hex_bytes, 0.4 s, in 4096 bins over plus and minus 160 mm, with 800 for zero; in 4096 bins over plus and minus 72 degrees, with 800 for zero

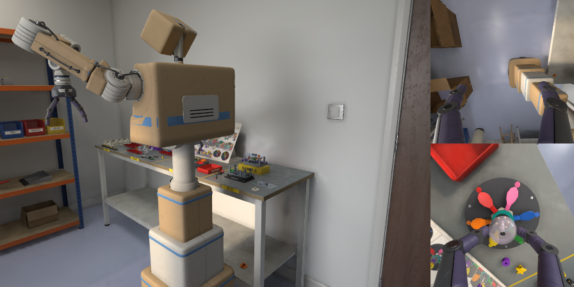R -147 412 1839, 0 100 0, -99 0 -10, 46, tips 0 -31 146, 0 32 147. L -623 120 1163, 0 100 0, 70 0 72, 126, tips 0 75 146, 0 -74 147. Base. Camera 501, 0 19 98, 100 1 0

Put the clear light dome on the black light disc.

7FD800887800800800C05800800800800800800800800800800800800000800800800800800800800800800
